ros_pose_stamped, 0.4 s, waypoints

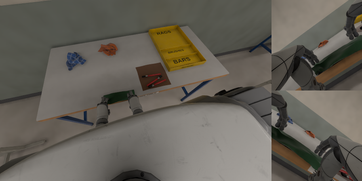R 345 -57 825, 53 0 -85, 85 -6 53, 65, tips 12 9 134, 25 90 136, 7 90 135, -11 44 70. L 357 114 824, 52 -7 -85, -85 6 -53, 65, tips 12 -9 134, 26 -90 135, 7 -92 135, -11 -44 70. Base. Camera 110 -19 1463, 42 -14 -90, -31 -95 0
right_pose: {position: {x: 0.3453, y: -0.0567, z: 0.8251}, orientation: {x: 0.700, y: 0.660, z: 0.199, w: 0.189}}
right_gripper: {position: 0.0651}
right_thumb: {thumb_x: 0.0118, thumb_y: 0.0089, thumb_z: 0.1336}
right_index: {index_x: 0.0253, index_y: 0.0904, index_z: 0.1355}
right_middle: {middle_x: 0.0066, middle_y: 0.0899, middle_z: 0.1352}
right_ring: {ring_x: -0.0108, ring_y: 0.0441, ring_z: 0.0697}
left_pose: {position: {x: 0.3571, y: 0.1138, z: 0.8243}, orientation: {x: -0.652, y: 0.706, z: -0.214, w: 0.174}}
left_gripper: {position: 0.0655}
left_thumb: {thumb_x: 0.0118, thumb_y: -0.0093, thumb_z: 0.1341}
left_index: {index_x: 0.0255, index_y: -0.0899, index_z: 0.1353}
left_middle: {middle_x: 0.0069, middle_y: -0.0919, middle_z: 0.1353}
left_ring: {ring_x: -0.0108, ring_y: -0.0440, ring_z: 0.0697}
base: {forward: 0.0000, left: 0.0000, turn_left: 0.000}

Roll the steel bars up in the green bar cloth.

right_pose: {position: {x: 0.3395, y: -0.0563, z: 0.8260}, orientation: {x: 0.700, y: 0.660, z: 0.199, w: 0.190}}
right_gripper: {position: 0.0657}
right_thumb: {thumb_x: 0.0117, thumb_y: 0.0095, thumb_z: 0.1336}
right_index: {index_x: 0.0250, index_y: 0.0911, index_z: 0.1354}
right_middle: {middle_x: 0.0066, middle_y: 0.0923, middle_z: 0.1353}
right_ring: {ring_x: -0.0108, ring_y: 0.0436, ring_z: 0.0707}
left_pose: {position: {x: 0.3513, y: 0.1142, z: 0.8254}, orientation: {x: -0.652, y: 0.706, z: -0.213, w: 0.174}}
left_gripper: {position: 0.0657}
left_thumb: {thumb_x: 0.0117, thumb_y: -0.0095, thumb_z: 0.1341}
left_index: {index_x: 0.0255, index_y: -0.0912, index_z: 0.1351}
left_middle: {middle_x: 0.0068, middle_y: -0.0916, middle_z: 0.1357}
left_ring: {ring_x: -0.0108, ring_y: -0.0439, ring_z: 0.0707}
base: {forward: 0.0001, left: 0.0000, turn_left: 0.000}
